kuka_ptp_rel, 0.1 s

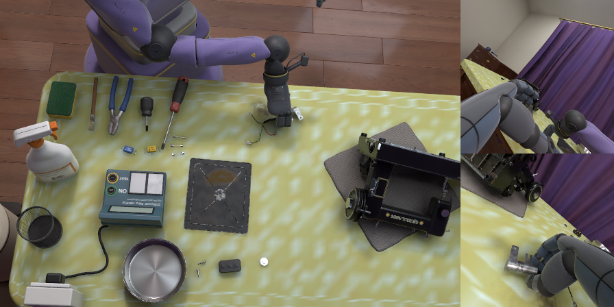R joints 57 -7 -55 59 -4 -88 88, 621 -24 17, 7 4 -100, 79 -62 3, 14, tips 16 25 105, 26 55 106, 7 55 106. L joints -5 54 -20 120 31 14 89, 439 206 163, 26 -96 -4, -94 -25 -22, 83, tips 17 11 104, 26 -92 107, 7 -92 107. Torso joints 276. Camera 884 -592 1302, -20 28 -94, 68 73 7

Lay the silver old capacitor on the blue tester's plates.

R: PTP_REL {A1 1.16, A2 0.89, A3 -1.61, A4 1.23, A5 2.11, A6 -1.15, A7 0.74}
R: GRIP(0.6)
